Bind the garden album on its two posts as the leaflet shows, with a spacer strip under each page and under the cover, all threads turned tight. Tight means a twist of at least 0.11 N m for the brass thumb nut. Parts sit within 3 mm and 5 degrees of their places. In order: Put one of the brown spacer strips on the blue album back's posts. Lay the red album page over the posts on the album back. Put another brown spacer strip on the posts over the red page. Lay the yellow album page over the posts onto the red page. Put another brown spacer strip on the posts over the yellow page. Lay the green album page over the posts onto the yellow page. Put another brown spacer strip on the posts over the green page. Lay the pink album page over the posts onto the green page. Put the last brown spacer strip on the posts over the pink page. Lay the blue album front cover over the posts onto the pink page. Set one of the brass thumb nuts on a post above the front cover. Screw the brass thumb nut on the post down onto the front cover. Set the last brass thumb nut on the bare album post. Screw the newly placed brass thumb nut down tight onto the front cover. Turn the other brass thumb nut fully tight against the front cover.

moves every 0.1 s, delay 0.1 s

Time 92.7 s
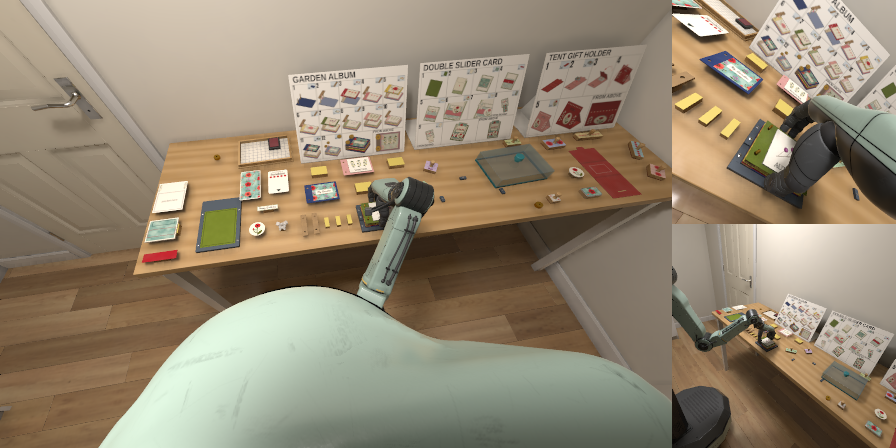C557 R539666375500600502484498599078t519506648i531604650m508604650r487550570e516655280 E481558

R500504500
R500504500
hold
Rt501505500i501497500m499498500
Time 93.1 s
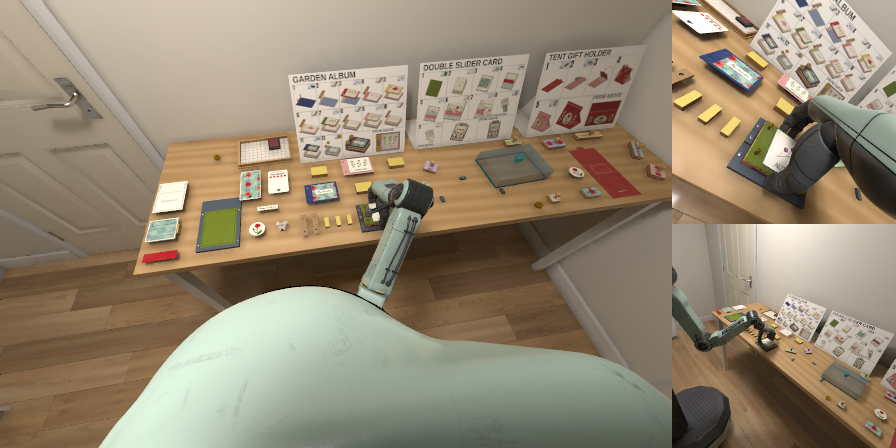C557 R539668376500600502484498599078t519506648i531604650m508604650r487550570e516655280 E481558

Rt500502500i500499500m500499500
Rt500499500i500501500m500501500
hold
Rt500499500i500501500m500501500
Rt500499500i500501500m500502500
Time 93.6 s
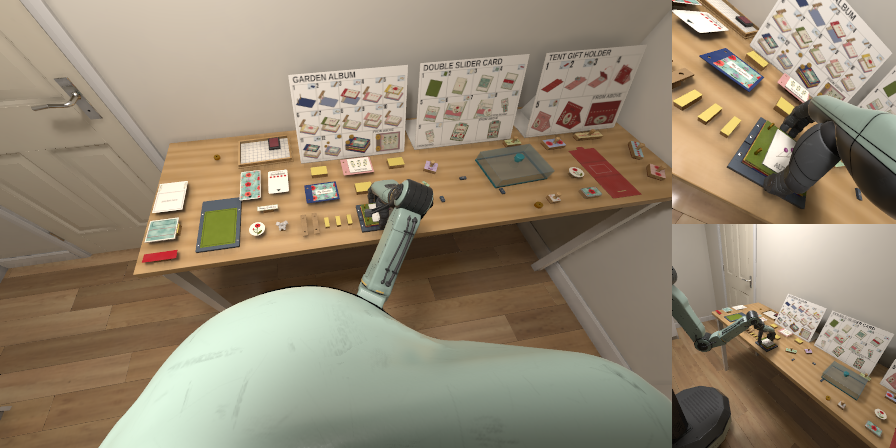C557 R539668376500600502484498599081t519505648i531605650m508605650r487550570e516655280 E481558

Rt500497500i500503500m500504500
Rt500496500i500505500m500506500r500499503
Rt500498500m500506500r500499506
Rr500499507
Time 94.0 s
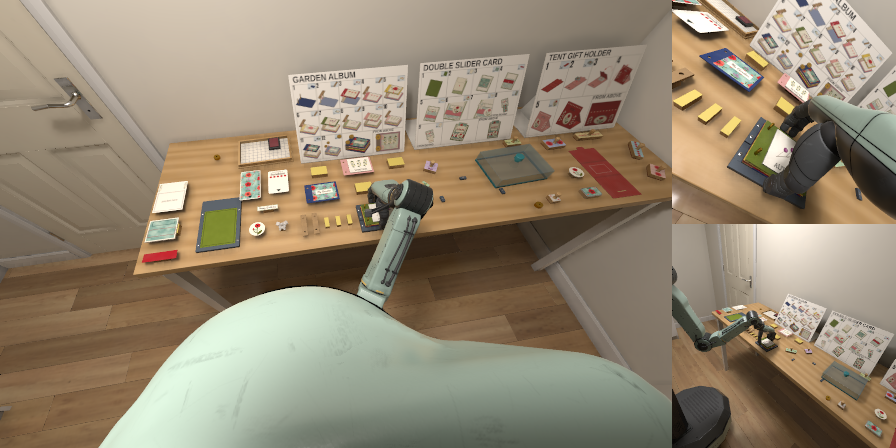C557 R539668376500600502484498599087t519502648i531608650m508609650r487550571e516655279 E481558

Rm500501500r500500505
Rm500498500r500500503
Rm500498500r500500502
hold
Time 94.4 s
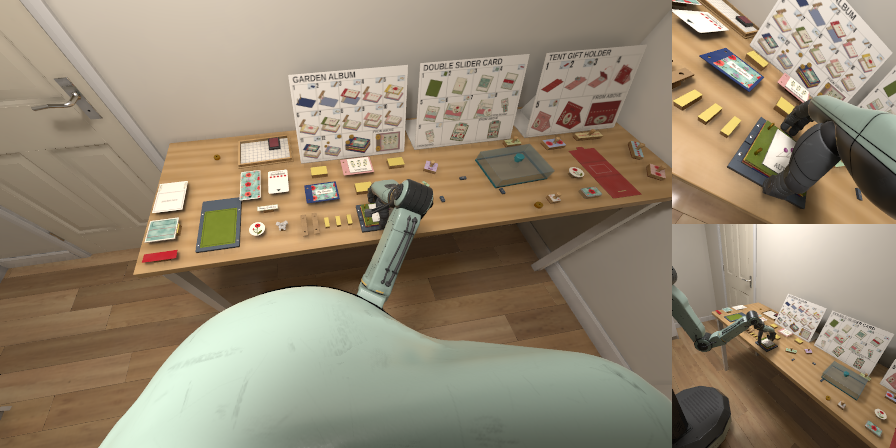C557 R539668376500600502484498599090t519502648i531610650m508611650r487549578e516655280 E481558

hold
R500493500
R499485500
R496477499
R491474499
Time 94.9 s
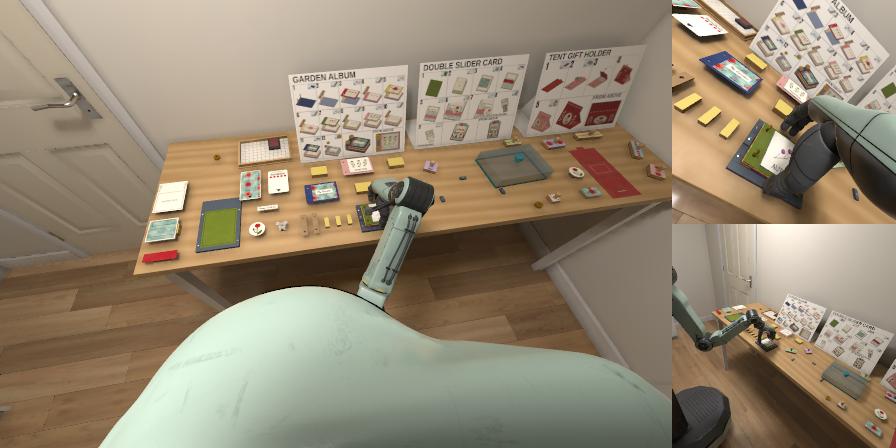C557 R539665376500600502484498599089t519502648i531610650m508610650r487549579e517654281 E481558

R478481497
R465491494
R456497492
R451500492
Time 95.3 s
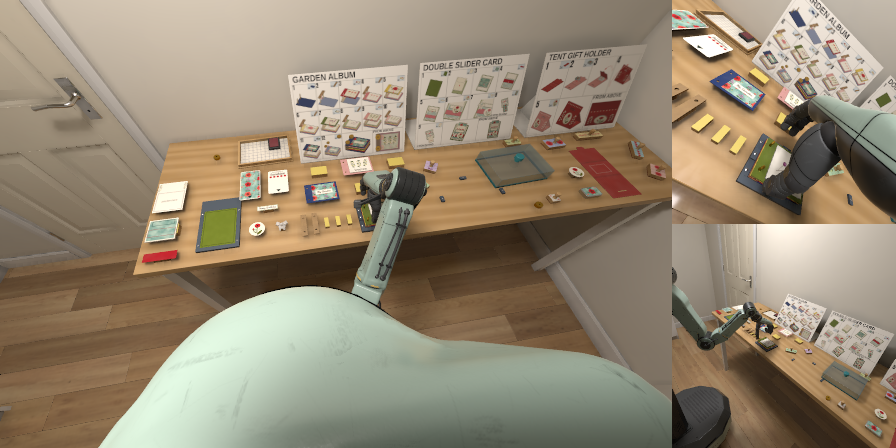C557 R530656374500600502484498599089t519502648i531610650m508610650r487549579e514654282 E481558

R449501492
R450500491500499501500
R452500491
R454501492
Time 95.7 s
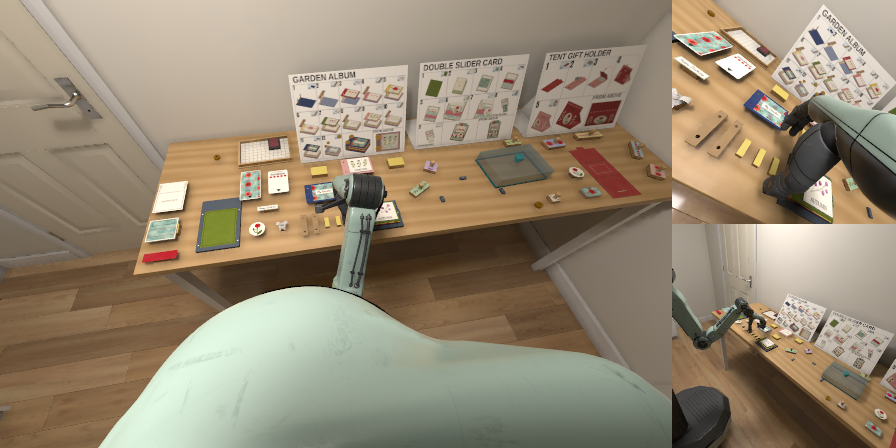C557 R508656370500600502484498599089t519502648i531610650m508610650r487549579e506657277 E481558

R461503494
R471505496
R482506497
R492507498
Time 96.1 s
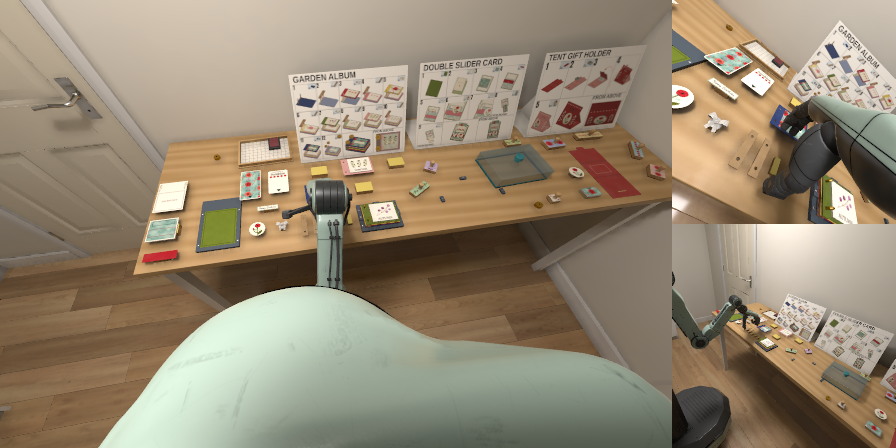C557 R490658368500600502484498599089t519502648i531610650m508610650r487549579e501658273 E481558

hold
R500501500
hold
hold
hold
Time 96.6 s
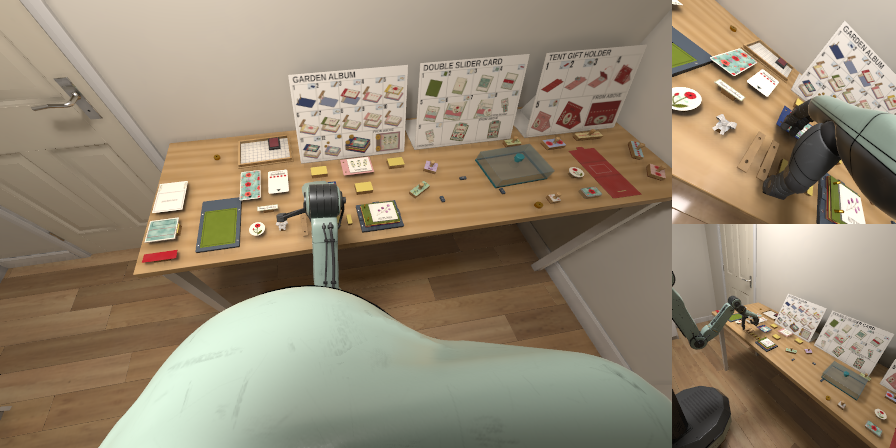C557 R488659367500600502484498599089t519502648i531610650m508610650r487549579e500658271 E481558

R500507500
R500515501
R500520500
R500521500
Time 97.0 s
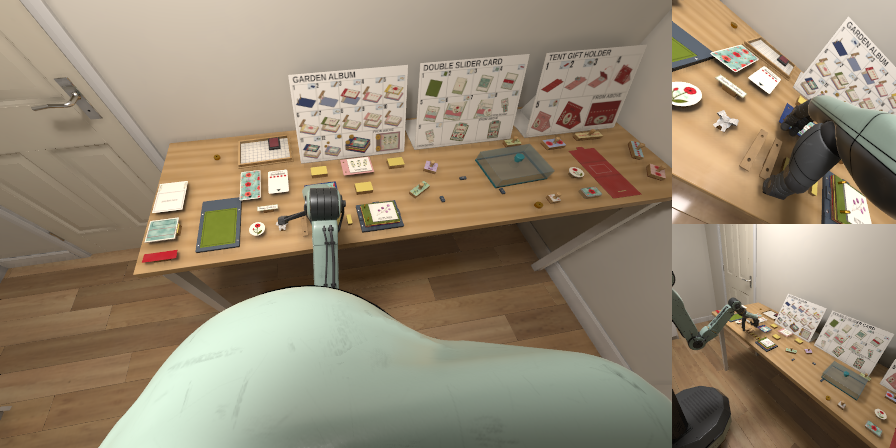C557 R488664367500600502484498599089t519502648i531610650m508610650r487549579e500659269 E481558

R500517500
R500511500
hold
hold
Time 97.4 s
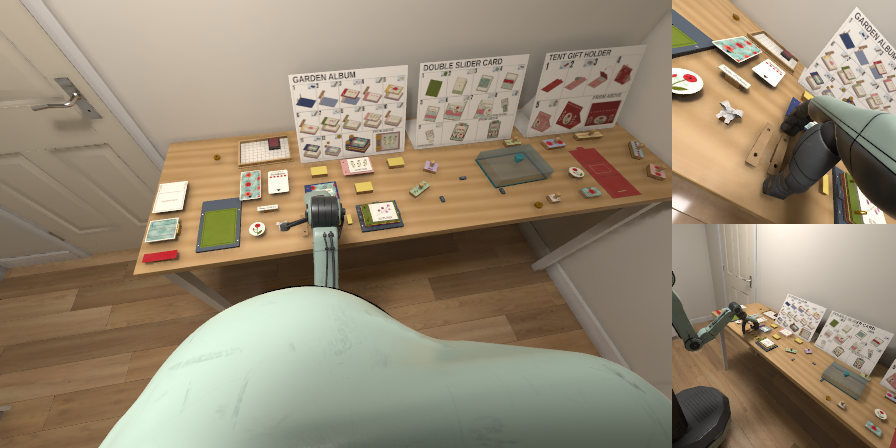C557 R488670367500600502484498599089t519502648i531610650m508610650r487549579e500660265 E481558

hold
Rt501505500i500495500m500496500
Rt501508500i500492500m500493500
Rt500506500i500494500m500490500
Rt500501500i500499500m500495500
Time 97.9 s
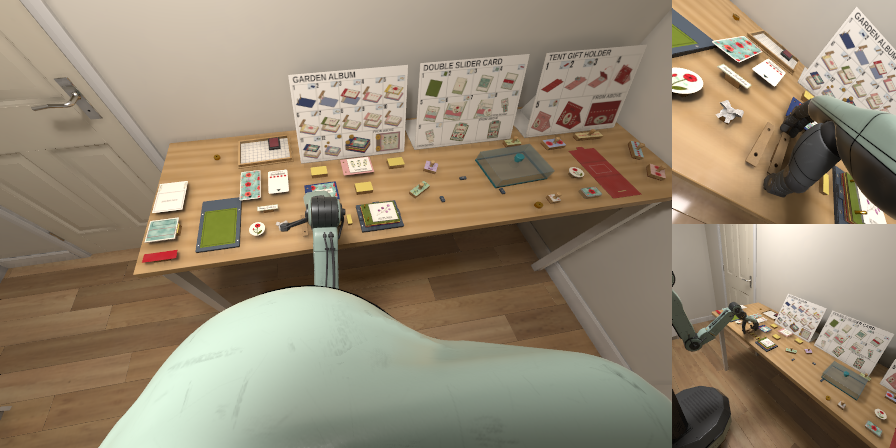C557 R488670367500600502484498599079t520506648i531605650m508605650r487549579e500660265 E481558

Rt500503500i500498500m500501500
Rt500508501i500496501m500500499r500500499
Rt500511501m500498500r500500496
Rt500509500i499495500m500496500
